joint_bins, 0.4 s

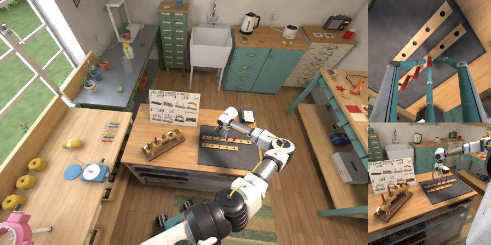R joints 58 76 -78 95 80 -70 34, 486 -548 76, 0 0 -100, 97 -25 0, 22, tips 0 -17 199, 15 9 200, -15 9 199. Torso joints 478. Base. Camera 53 -28 1175, 51 -23 -83, -40 -91 0

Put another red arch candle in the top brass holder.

128 128 128 128 128 128 128 0 128 132 128 124 125 127 132 126 127 128 128 128 128
